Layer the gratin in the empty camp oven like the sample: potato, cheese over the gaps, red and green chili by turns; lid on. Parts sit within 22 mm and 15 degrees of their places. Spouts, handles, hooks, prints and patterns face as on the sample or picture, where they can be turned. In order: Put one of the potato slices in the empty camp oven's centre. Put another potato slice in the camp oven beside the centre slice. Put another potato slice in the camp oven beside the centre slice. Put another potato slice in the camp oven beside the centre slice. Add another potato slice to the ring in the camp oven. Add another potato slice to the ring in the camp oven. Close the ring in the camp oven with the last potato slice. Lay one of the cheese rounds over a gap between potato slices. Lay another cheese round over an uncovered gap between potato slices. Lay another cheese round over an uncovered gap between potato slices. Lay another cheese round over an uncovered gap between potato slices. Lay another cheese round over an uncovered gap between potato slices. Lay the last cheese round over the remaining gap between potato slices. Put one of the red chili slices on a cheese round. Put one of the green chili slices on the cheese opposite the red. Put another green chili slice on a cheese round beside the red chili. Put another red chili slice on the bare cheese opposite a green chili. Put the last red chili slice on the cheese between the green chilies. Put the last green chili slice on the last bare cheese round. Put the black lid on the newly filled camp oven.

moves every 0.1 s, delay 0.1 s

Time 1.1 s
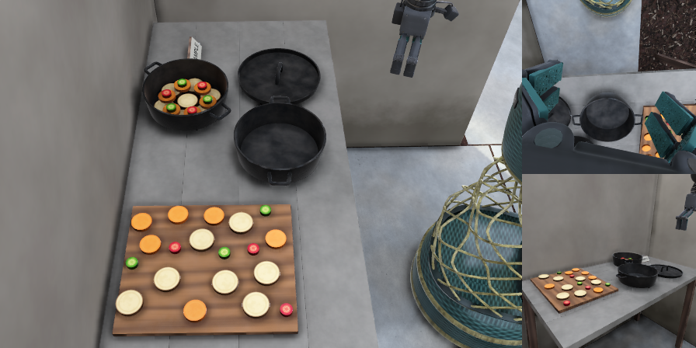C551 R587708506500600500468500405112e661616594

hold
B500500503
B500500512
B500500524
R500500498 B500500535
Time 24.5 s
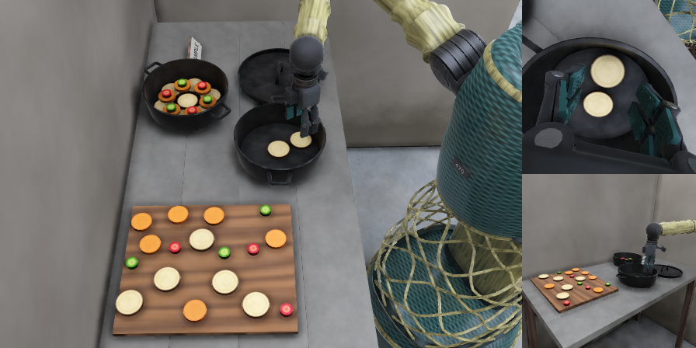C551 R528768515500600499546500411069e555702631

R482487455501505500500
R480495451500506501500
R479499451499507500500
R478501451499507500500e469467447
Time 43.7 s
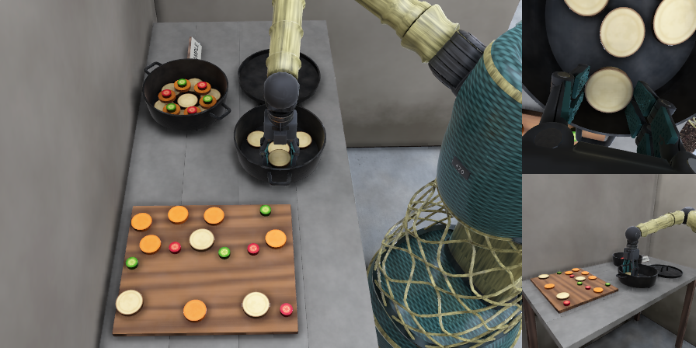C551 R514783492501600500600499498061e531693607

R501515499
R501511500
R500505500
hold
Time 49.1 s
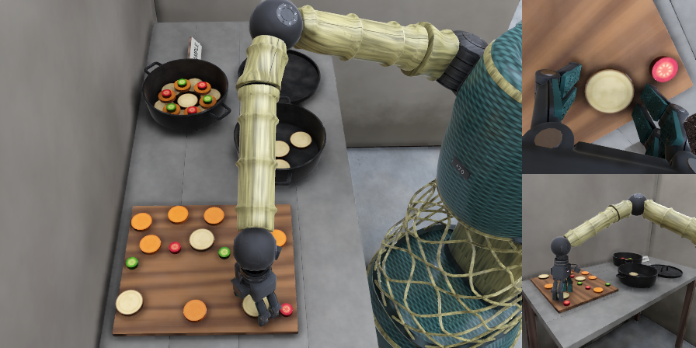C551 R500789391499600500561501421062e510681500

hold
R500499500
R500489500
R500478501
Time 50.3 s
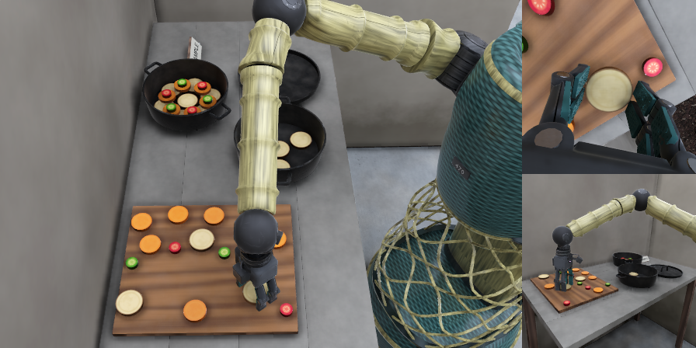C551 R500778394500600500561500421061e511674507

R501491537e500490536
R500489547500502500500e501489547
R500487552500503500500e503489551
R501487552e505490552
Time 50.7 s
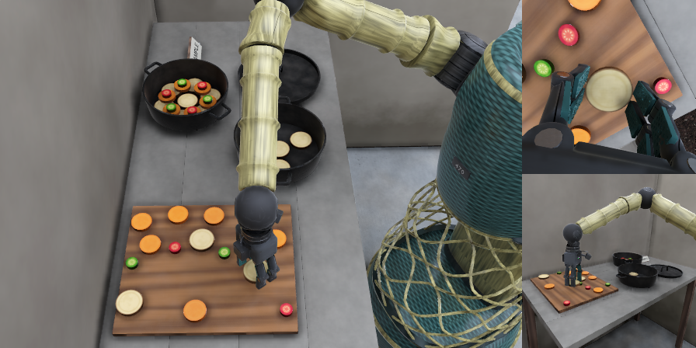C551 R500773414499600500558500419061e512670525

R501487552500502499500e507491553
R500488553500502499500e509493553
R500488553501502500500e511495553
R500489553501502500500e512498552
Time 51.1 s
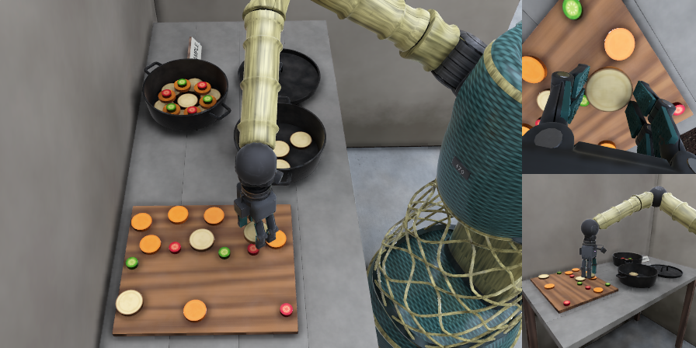C551 R500768437499600499556500417061e516667549

R500490553501503499500e514500553
R500492553501503499500e516502553
R500495554e517506553
R500497555501502500500e518509554
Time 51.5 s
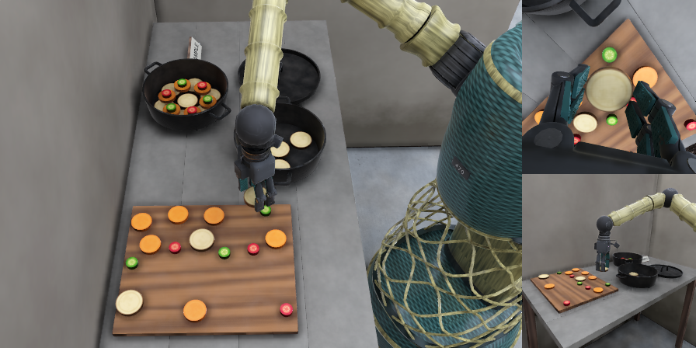C551 R499765457500600499553499415061e522668572

R500499554501503500500e519512552
R501500552e521513550
R501500547501502500500e520516545
R500499542
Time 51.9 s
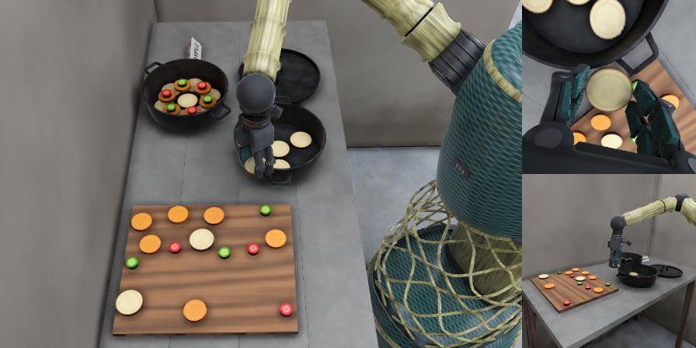C551 R499764483499600499550500414061e531674595

R500500537501502499500
R500502533
R500504527501501500500
R500506521e509516519
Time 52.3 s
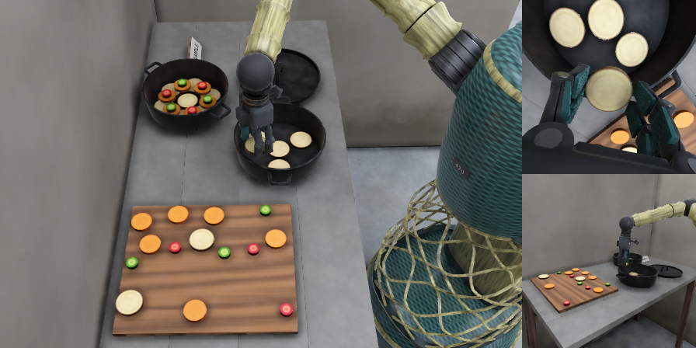C551 R499765496500600499549499413061e538681608

R500506514e506513514
R500507508
R500504503
hold
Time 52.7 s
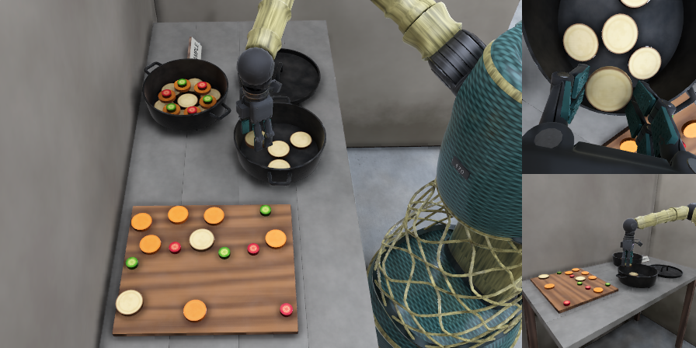C551 R499768502500600500549500413061e539685612

hold
R501508500500501500500
R501517500
R500527499
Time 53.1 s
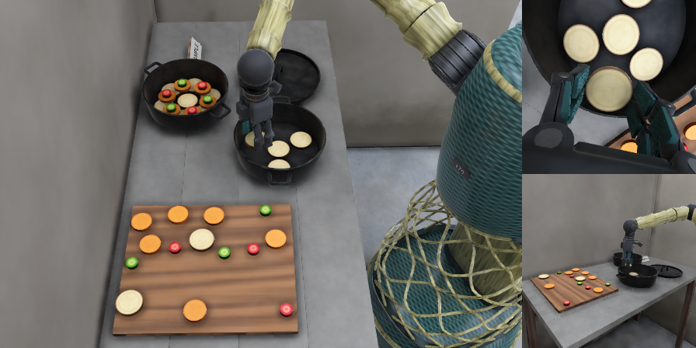C551 R499772502500600500548500412061e539685612

R500531499
R501528500e493509497
R501521500e495509499
R501514500
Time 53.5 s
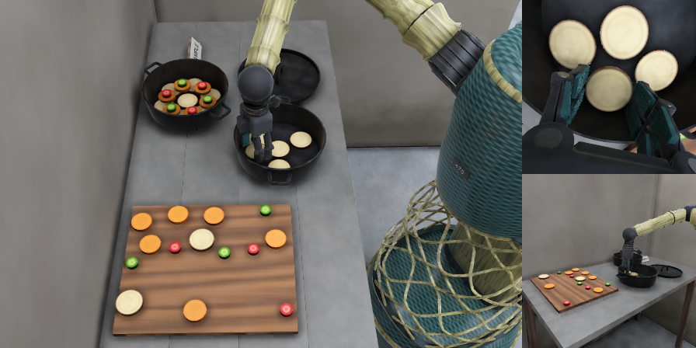C551 R499783502500600500548500412061e536688610

R501509499
R500504499
hold
hold
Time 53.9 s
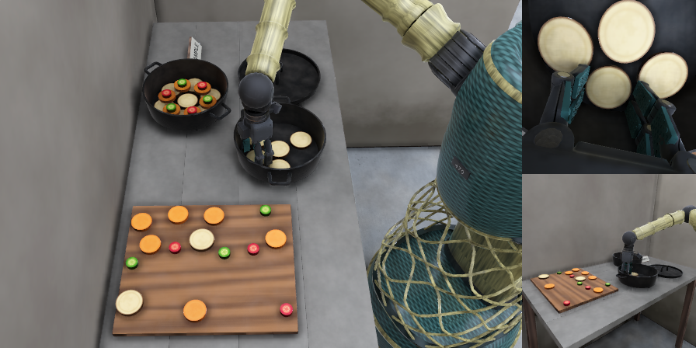C551 R499786502500600500548500412061e535689609

hold
R501499499500500500507
hold
hold
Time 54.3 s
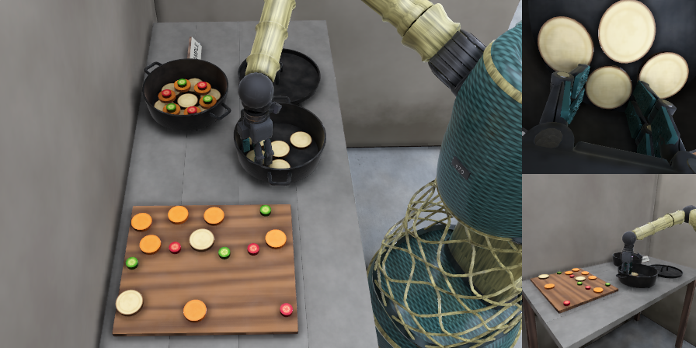C551 R499786501500600500548500412068e535689609

R500500500
R500495500
R500485500
R500471498
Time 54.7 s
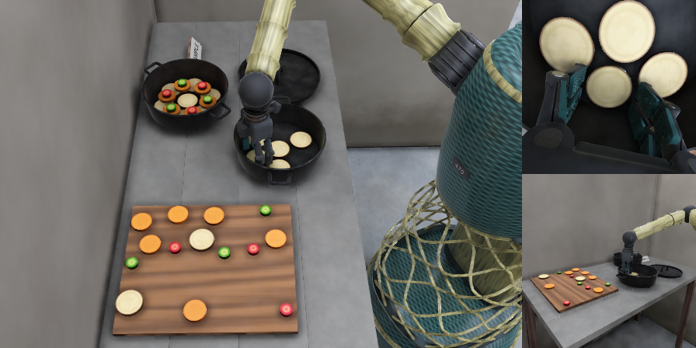C551 R499782502500600500548500412068e536688610

R499459496500499500500e508489504
R494457487500497500500e501484493
R487467474500494500500e489478475
R480479461501491500500e479475460
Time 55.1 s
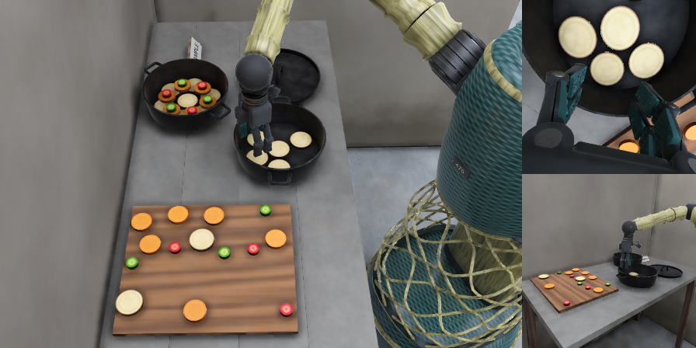C551 R495766494500600500553500416068e536681606

R477491455501490500500e474480453
R476498453500490500500e473485451
R476503454499490500500e475490452
R477507454499490500500e476496452
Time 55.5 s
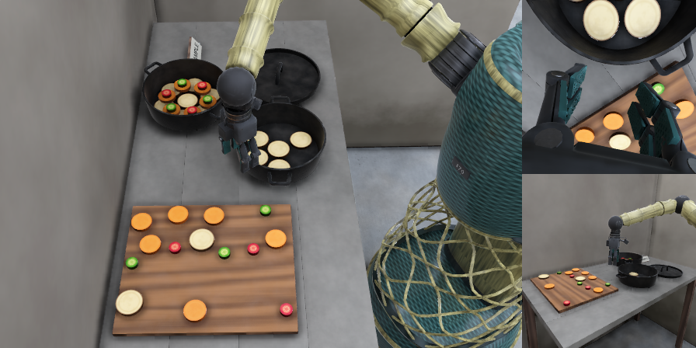C551 R485766474501600500566500425068e525674585

R477511454499489501500e476501452
R478515456500490501500e478504454
R479516459500490501500e480507457
R480517462499491501500e482510461
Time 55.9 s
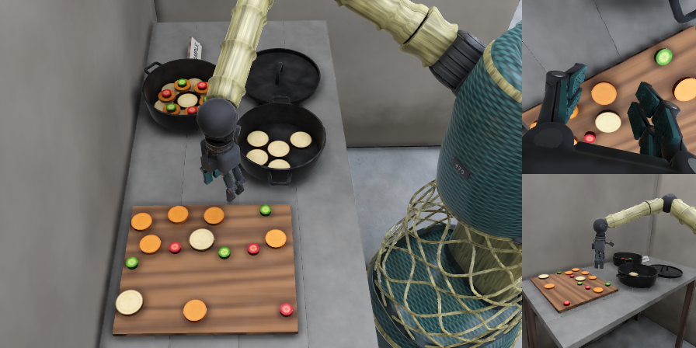C551 R477771457500600501576500434068e515675564

R482516465499492501500e485510464
R484515469499492500500e487511467
R485513473499493501500e489512472
R487511477499495501500
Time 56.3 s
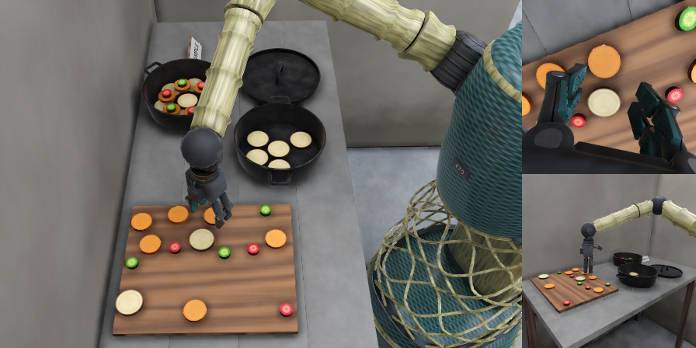C551 R469778441500600500583500445068e509680549

R490509481500496501500
R492507485
R495506488500499500500
R496504493499499500500
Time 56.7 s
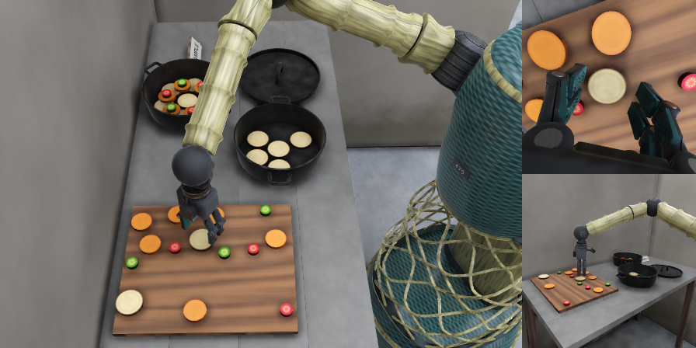C551 R466780435500600500585500447068e507682541

hold
hold
hold
hold
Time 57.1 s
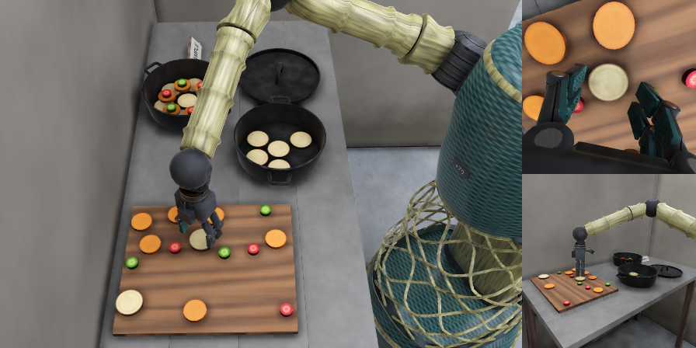C551 R466781435500600500585500448068e507683541

R500506500500500500503
R500512500
R500515500
R500513500e497508498
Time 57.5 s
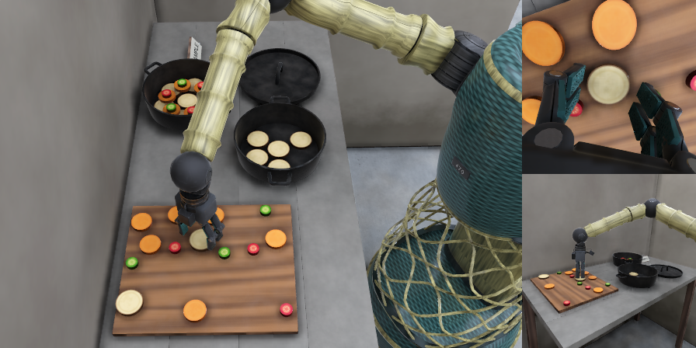C551 R466785435500600500585499448071e506684540

R500511500e497508499
R500508500e498505499
R500504500e499502499
Re500500499
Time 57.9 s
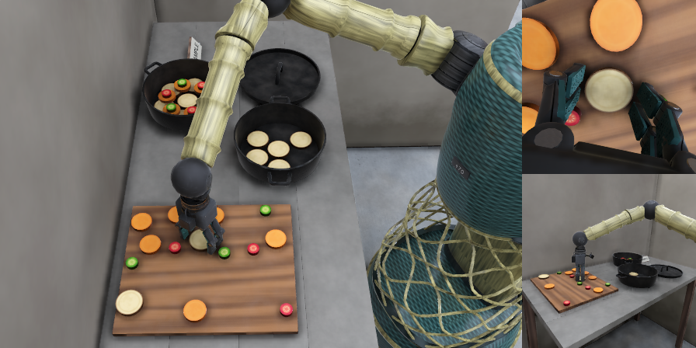C551 R465789435500600500585499448071e506686539

hold
hold
R500500500501500501490
hold
R501499499500500500500
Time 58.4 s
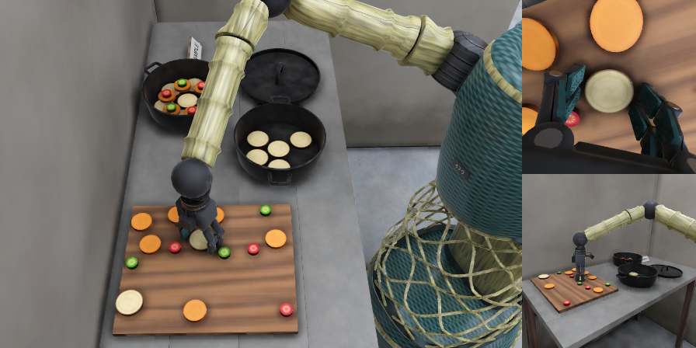C551 R465789435500600500585501448066e506686539

hold
R500498500
R500488501
R501478501e503492506
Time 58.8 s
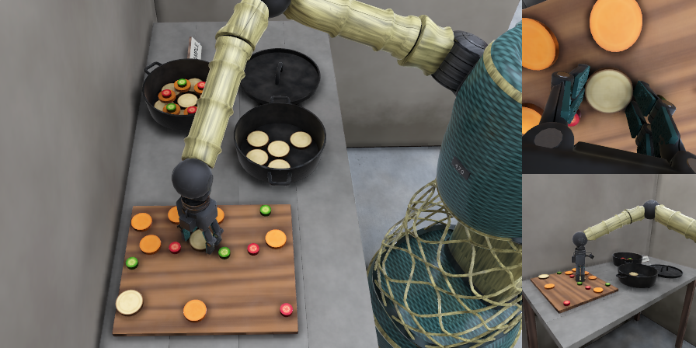C551 R465787435500600500585500448061e506685539

R504473504e505489510
R505476506e505490510
R503485504
hold
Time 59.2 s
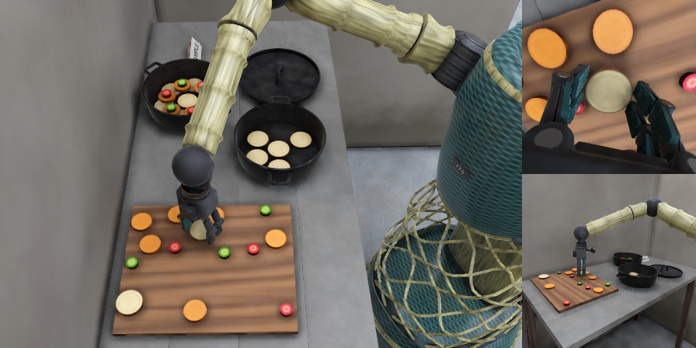C551 R467778437500600500585500448061e508681543

hold
R500500500
hold
R501499501
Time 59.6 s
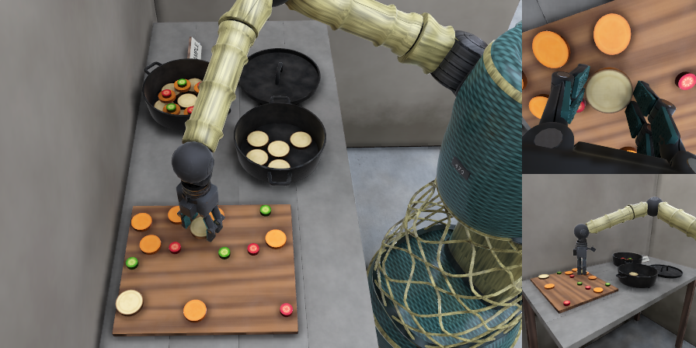C551 R467777437500600500585500448061e508681543

hold
hold
hold
R505496508500499500500
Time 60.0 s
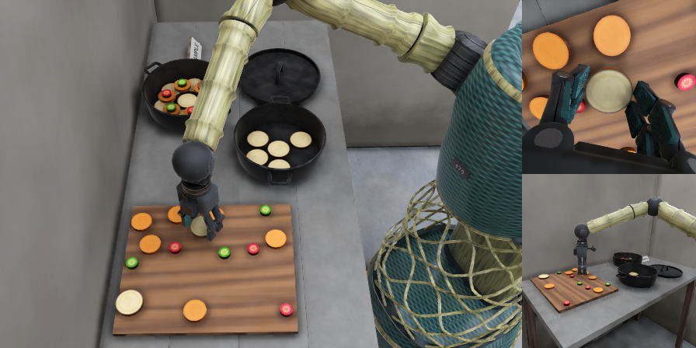C551 R467777437500600500585500448061e508681544

R510492518500497500500
R517487530500495500500
R521484538500494500500e513493544
R523483542500493500500e515496549
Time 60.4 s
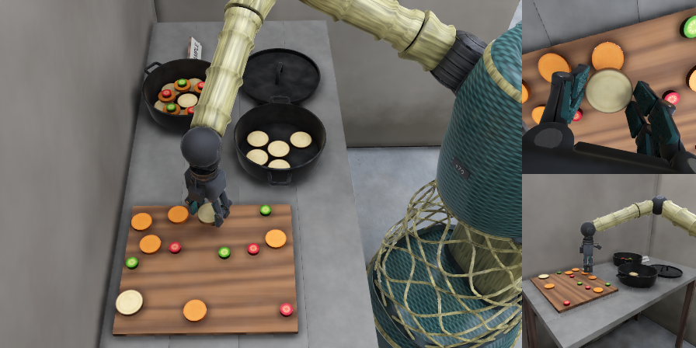C551 R474772452499600500589501454061e512678557

R524483544500492499500e518496549
R525484544500492499500e520498549
R525485544501492499500e521502549
R525489545501492499500e522505549
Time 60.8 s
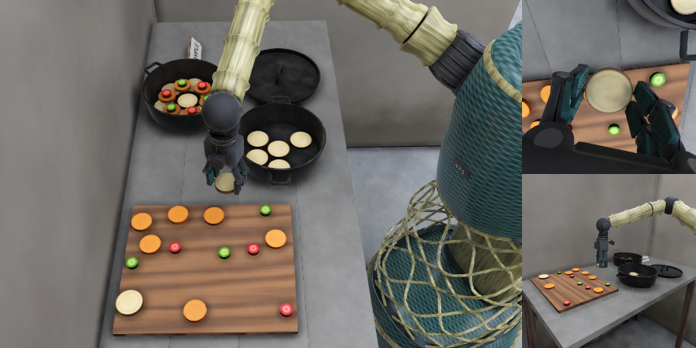C551 R483766468499600499593500464061e520677579

R525493545501493499500e523509549
R526496546501493499500e524514549
R526498546500492499500
R525499546500492500500
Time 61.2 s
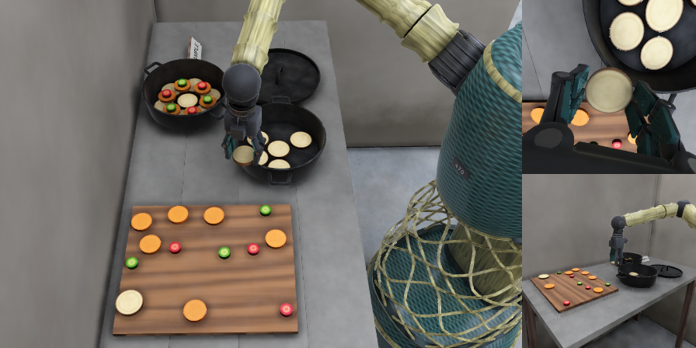C551 R494764488500600499597500475061e531683601

R526500547501492500500
R525499545501492499500e530530544
R524500542501493499500e530535542
R522500539501494499500
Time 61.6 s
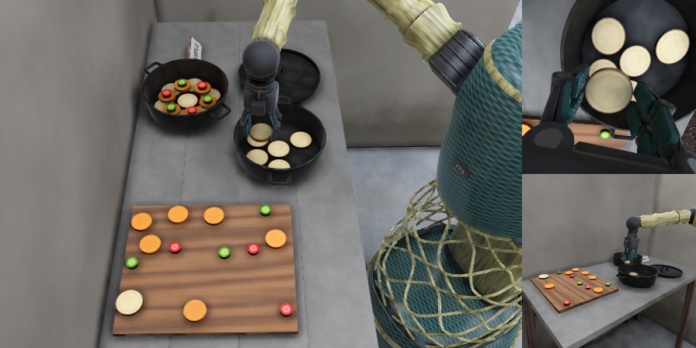C551 R504764508499600499599500486061e545696622

R520500536501494499500
R517501531501495500500
R515502527501495500500
R513503523501496499500
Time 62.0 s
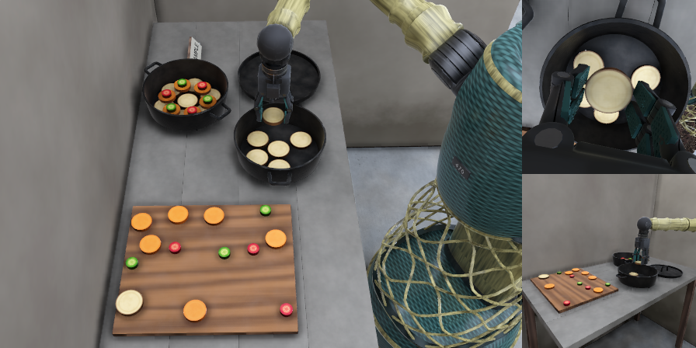C551 R512765522499600499600501494061e557711635

R510505518501497499500
R507507512501498500500
R505507507
R502505503
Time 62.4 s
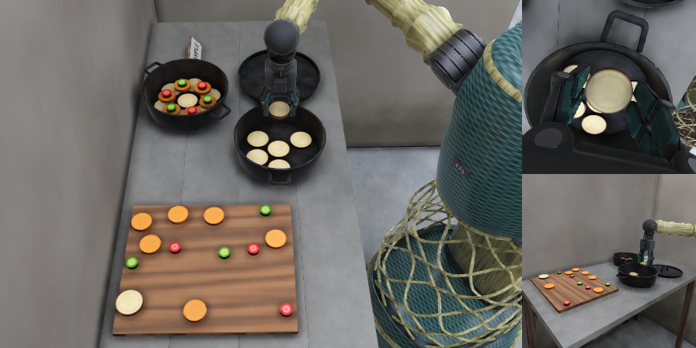C551 R515768529500600500600500497061e562720639

hold
hold
hold
R501499499
hold
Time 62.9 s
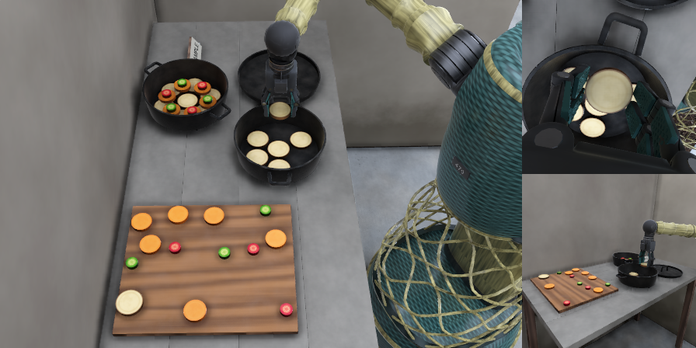C551 R515768529500600500600500497061e562720639

hold
R500499498
hold
hold
R501500500
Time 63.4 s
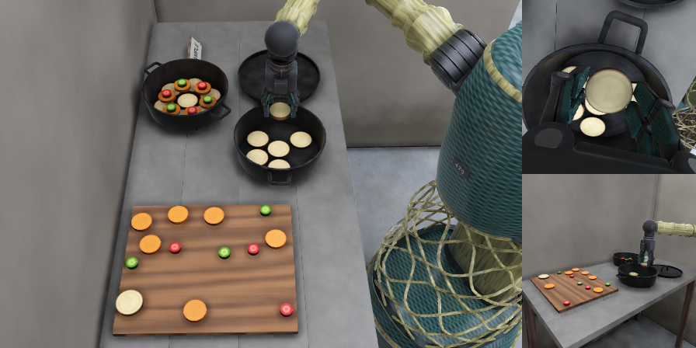C551 R515768528500600500600500497061e562720639

hold
R500504500
R500512500
R501522500
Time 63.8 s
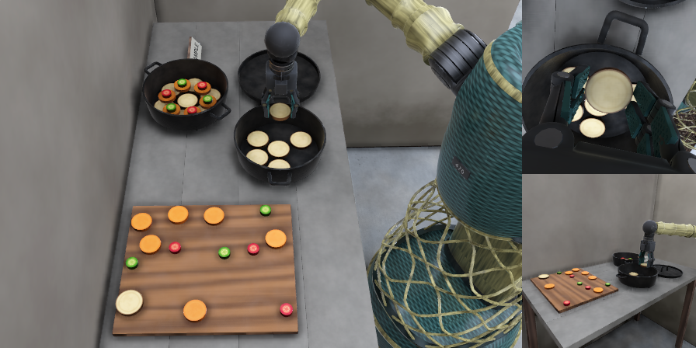C551 R515771528500600500600500497061e562720639

R501530500
R501530500
R501524500500499500500
R501517500
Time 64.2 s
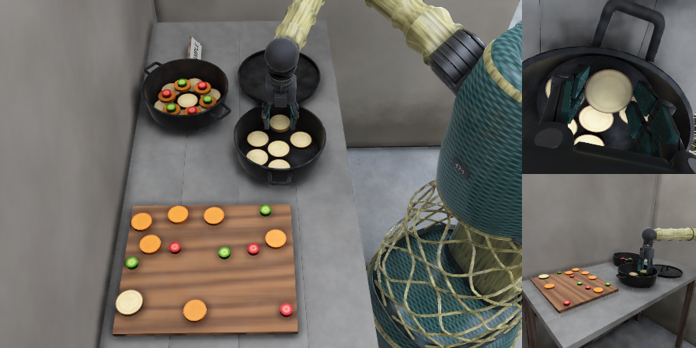C551 R515784528500600500600500498061e562723639

R500512499
R500507500
hold
hold
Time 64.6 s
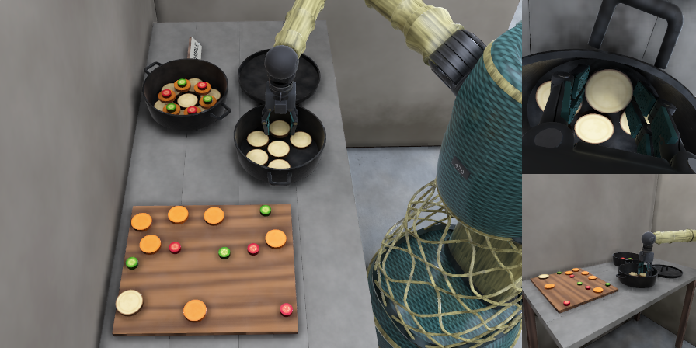C551 R515786529500600500600500498061e562723639

hold
hold
R500500499500500500507
hold
hold
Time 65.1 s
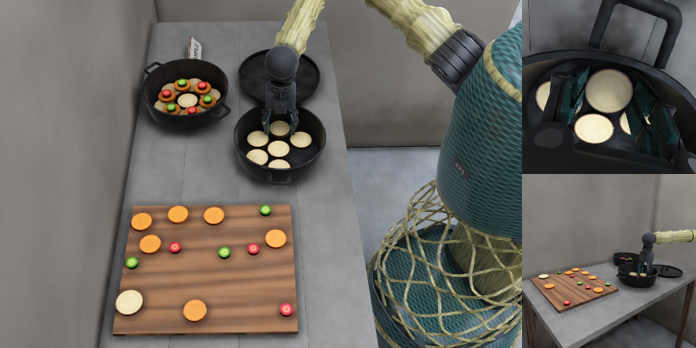C551 R515787528500600500600500498068e562723639

hold
R501494500
R501483500
R499470498500501500500
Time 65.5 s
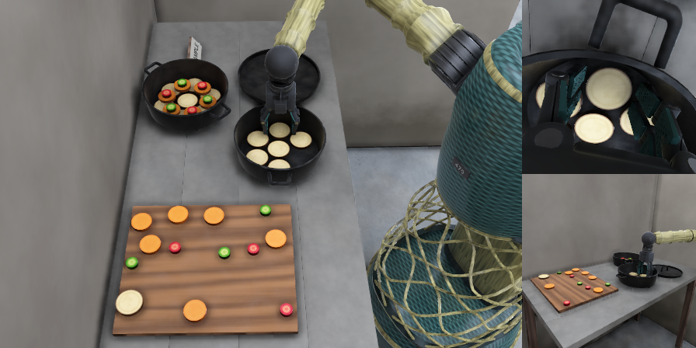C551 R515783529500600500600500498068e563723639

R497458495500502500500
R492457487500505500500
R483467473500509500500
R475480461500512500500e463446465
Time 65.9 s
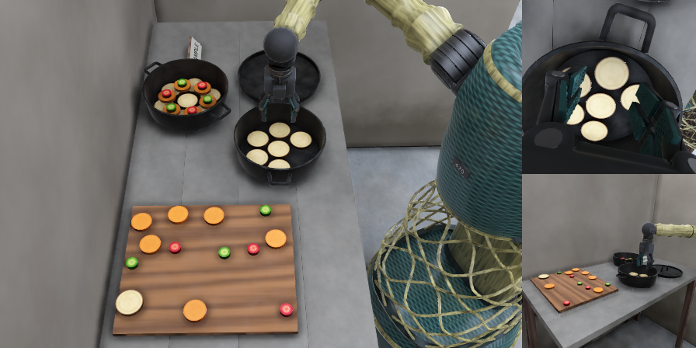C551 R513768525500600499600500492068e557711635

R471491455500514500500e460450459
R471498455500514500500e463456458
R471501456499514500500
R470501454499515501500
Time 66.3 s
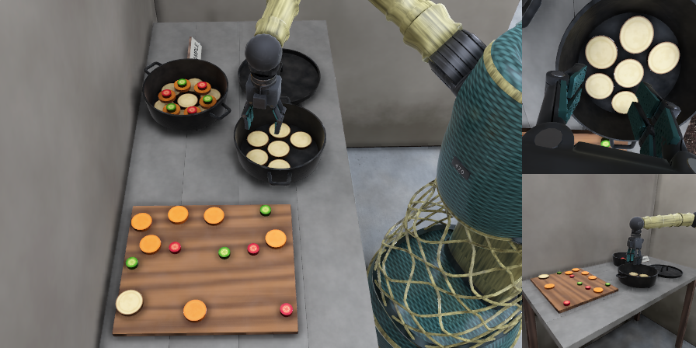C551 R499765504500600500595500470068e540691615

R470500454499515501500
R470500454499515501500e471478453
R470501454499515501500e472484453
R470503455499515501500e475486452
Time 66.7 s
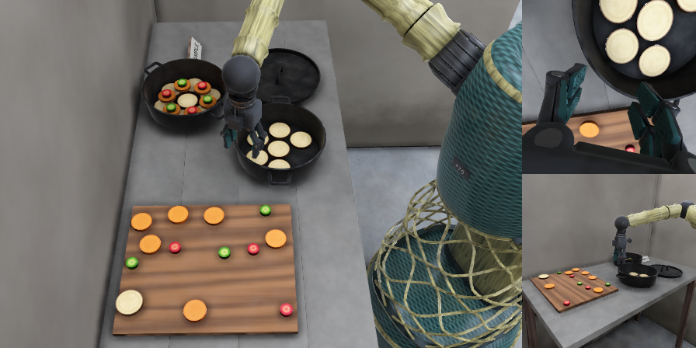C551 R486765483500600499586500449068e527680594

R470504455499515501500e477489452
R471505455499515501500e479492452
R471507456499515501500e480495451
R470508456499515502500e481498451
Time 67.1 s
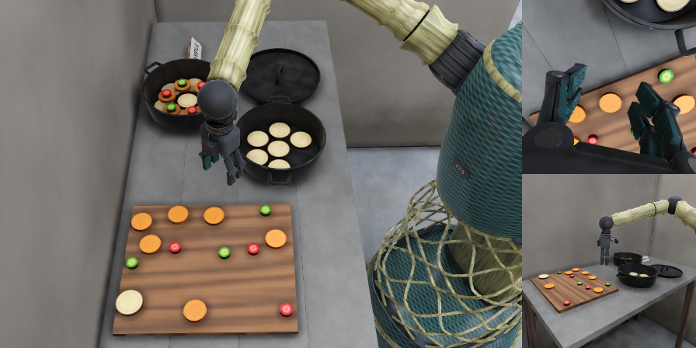C551 R474767464500600499573500431068e518676571

R470509455499515502500e482500450
R470509455499514501500e484503449
R471510456500515501500e486506449
R470510456500515502500e487508449
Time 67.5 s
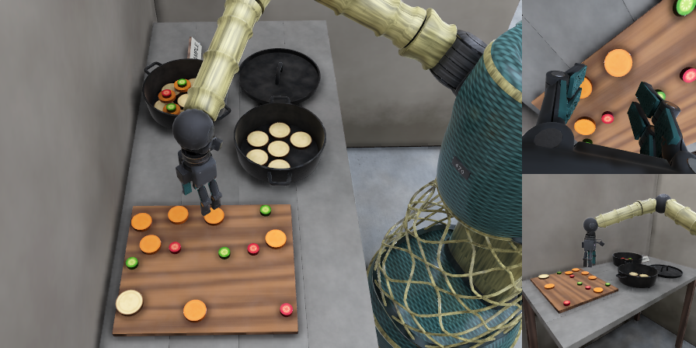C551 R463770446499600499558499419068e511677549

R470509456499515502500e489509449
R470509457499515501500e491511449
R470510456500515501500e492516447
R471510457500514502500
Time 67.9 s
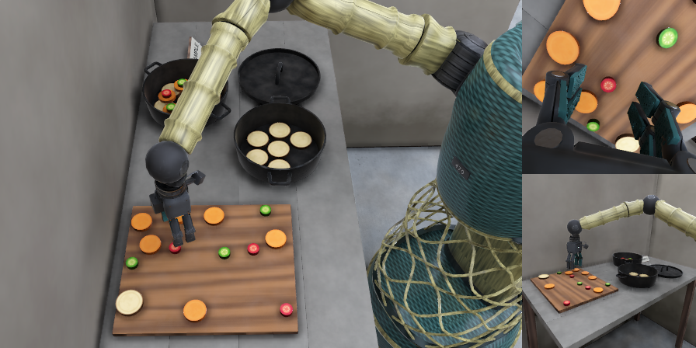C551 R449774425498600499536500407068e507682525

R472510458500514502500
R473508460499514502500
R475508463499513502500e499523453
R477508469500511502500e501523458
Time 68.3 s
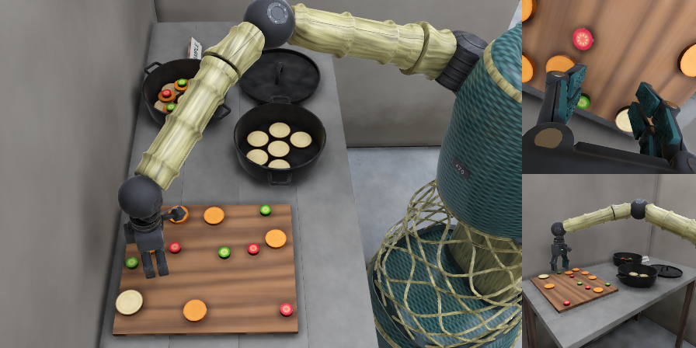C551 R438777407497600499516500401068e506690503

R480507473500509501500e503522461
R483505476500507501500e504521465
R486505480500506501500
R488505485500504501500
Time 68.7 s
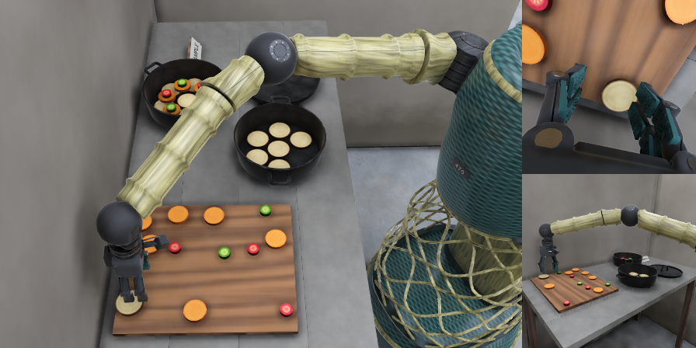C551 R430780395497600500505500400068e508700486

R491503490500502501500
R495502493500501501500
hold
R499500500
